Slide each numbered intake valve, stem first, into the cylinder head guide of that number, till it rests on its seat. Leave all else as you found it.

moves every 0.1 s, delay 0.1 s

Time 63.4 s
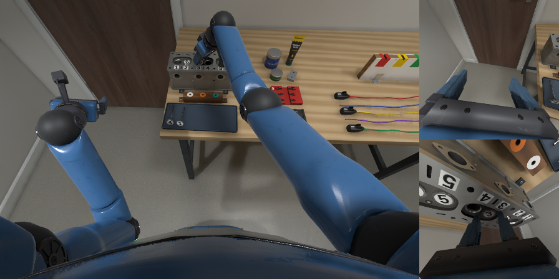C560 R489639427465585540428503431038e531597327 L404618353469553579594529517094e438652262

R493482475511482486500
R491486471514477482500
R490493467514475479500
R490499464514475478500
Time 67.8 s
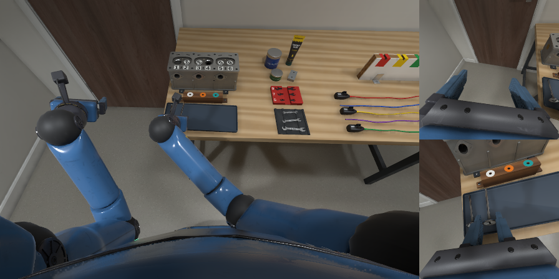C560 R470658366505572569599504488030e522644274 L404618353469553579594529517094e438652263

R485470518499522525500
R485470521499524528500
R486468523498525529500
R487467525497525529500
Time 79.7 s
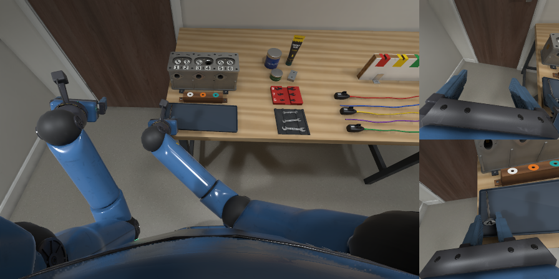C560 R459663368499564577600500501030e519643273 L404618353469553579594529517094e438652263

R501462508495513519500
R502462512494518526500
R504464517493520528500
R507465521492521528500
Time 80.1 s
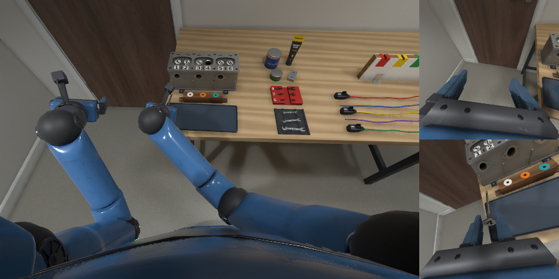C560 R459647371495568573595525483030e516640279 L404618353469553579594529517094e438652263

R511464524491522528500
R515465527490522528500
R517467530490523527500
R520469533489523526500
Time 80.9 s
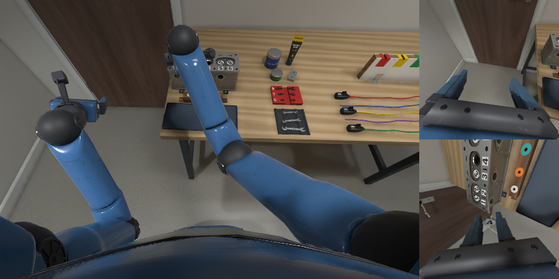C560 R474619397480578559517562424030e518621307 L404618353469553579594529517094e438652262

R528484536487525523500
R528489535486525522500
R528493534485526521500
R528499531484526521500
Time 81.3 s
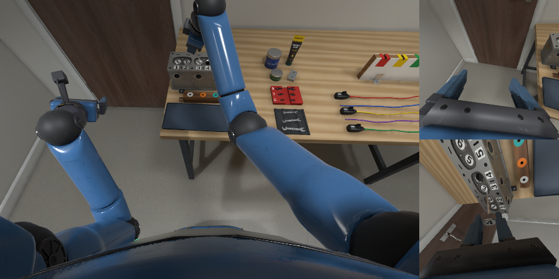C560 R486613413473582551466542416030e525608320 L404618353469553579594529517094e438652262

R526504528485525519500
R521511522487521515500
R514514515490516511500
R507510507495509506500
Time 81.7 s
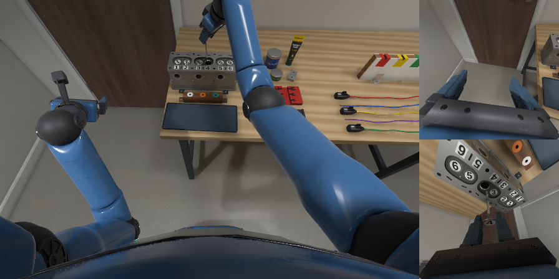C560 R497614425467584543430508429030e533595328 L404618353469553579594529517094e438652262

hold
hold
hold
R499516500
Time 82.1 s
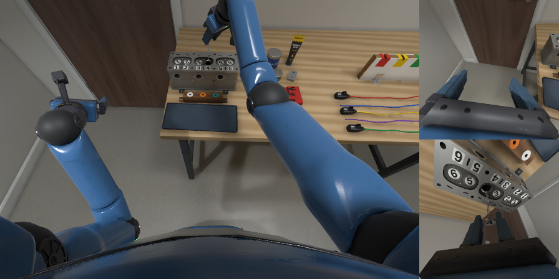C560 R499617427466584542424501435030e535594329 L404618353469553579594529517094e438652263

R499531500500500499500
R500528500
R500515500
R500505500
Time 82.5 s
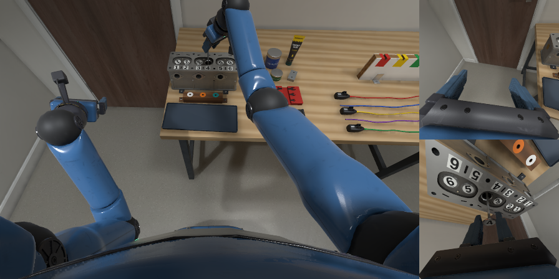C560 R499627427467585541424502435030e535598328 L404618353469553579594529517094e438652262

hold
hold
hold
R501501500
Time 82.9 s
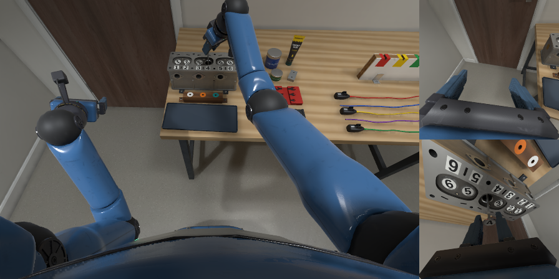C560 R499628428467585542424502435030e535599328 L404618353469553579594529517094e438652263

R501502499
R500502499
R500502500
R500503500
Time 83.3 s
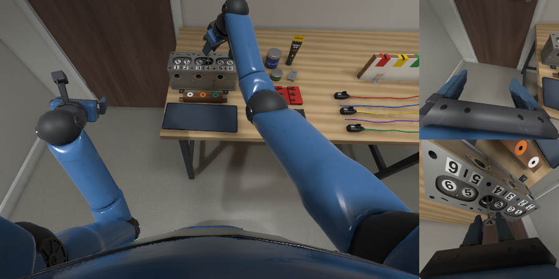C560 R499629428467585542424502435030e535599327 L404618353469553579594529517094e438652263

R501503500
hold
R500500500
hold
hold
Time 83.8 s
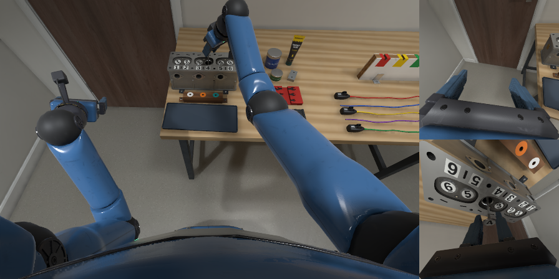C560 R499630427466585541424502435030e535599327 L404618353469553579594529517094e438652262

R500503500
R500507500
R501508500
R501508500
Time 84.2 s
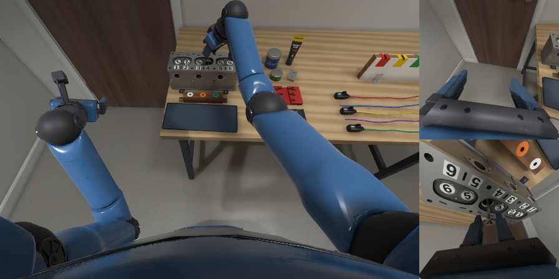C560 R499632428466585542424502435030e535600327 L404618353469553579594529517094e438652263

R500508500
R500508500
R500508500
R500510500
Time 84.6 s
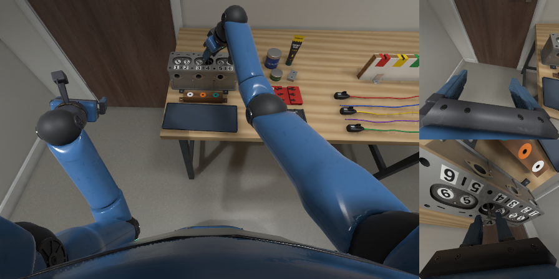C560 R499635428466584542424502435030e535601327 L404618353469553579594529517094e438652263

R500510500
R500508500
hold
R500501500
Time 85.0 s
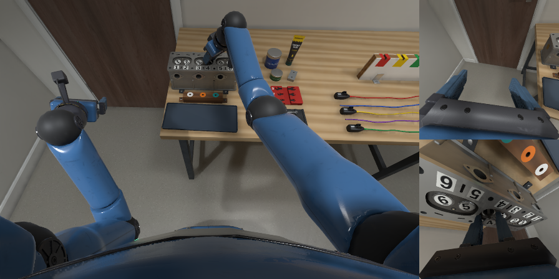C560 R499639428467585542424502435030e535602326 L404618353469553579594529517094e438652263

hold
hold
R500499500500500500510
R500499500500500500508
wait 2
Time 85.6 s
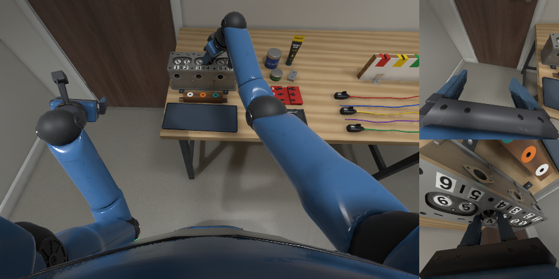C560 R499639428467585542424502435040e535602326 L404618353469553579594529517094e438652263

hold
hold
hold
hold
R503488495502500502540
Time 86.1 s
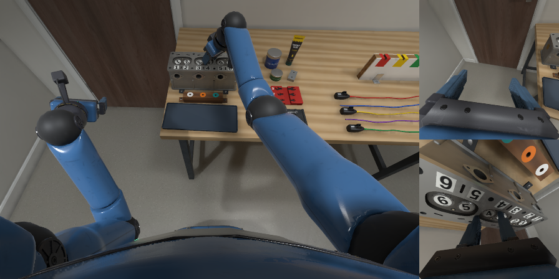C560 R499639428467585542424502435038e535602326 L404618353469553579594529517094e438652263

R508477490504500504540
R515472482505500504540
R521470475505500504540
R525473470505500504540
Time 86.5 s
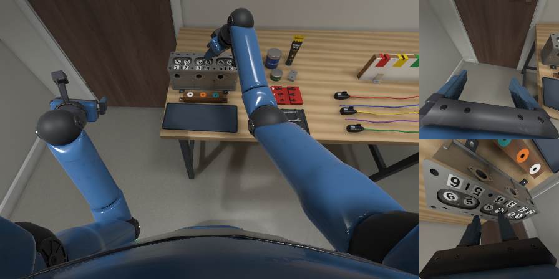C560 R502631423463581546424502435038e538610322 L404618353469553579594529517094e438652262

R526477467505499504540
R528481466504499504530
R528483466503500503500
R524487471502500502500
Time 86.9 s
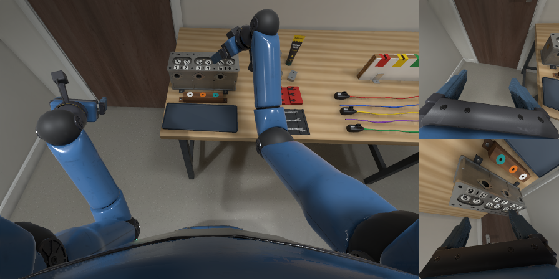C560 R514620409458575552424503435092e545623314 L404618353469553579594529517094e438652263

R518491478501500502500
R510495487
hold
hold
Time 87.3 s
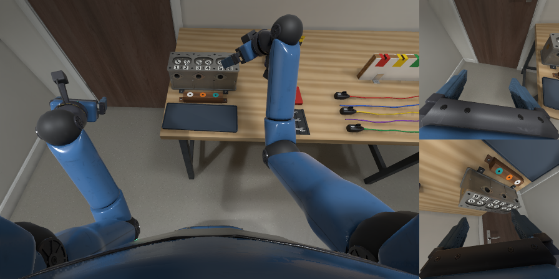C560 R522616399456572554424502436094e550628310 L404618353469553579594529517094e438652263

hold
hold
hold
hold
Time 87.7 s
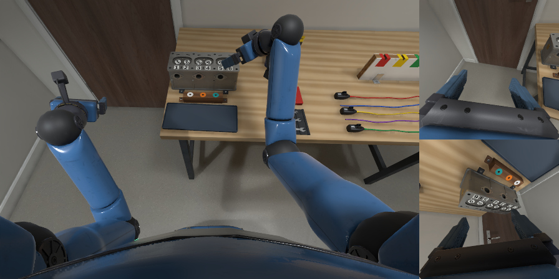C560 R522616399456572554424502435094e550628309 L404618353469553579594529517094e438652262

hold
hold
hold
hold
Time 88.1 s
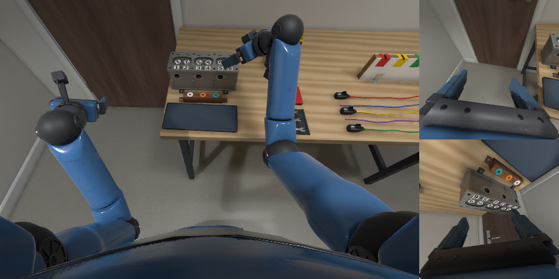C560 R522616399456572554424502435094e550628309 L404618353469553579594529517094e438652263

hold
hold
hold
hold
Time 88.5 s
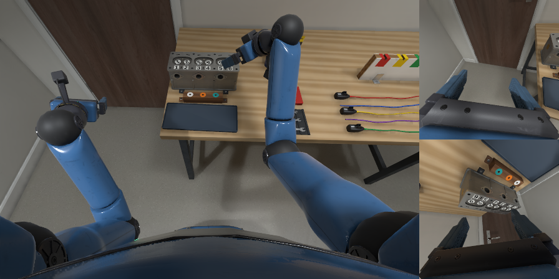C560 R522616399456572554424502435094e550628309 L404618353469553579594529517094e438652263

done
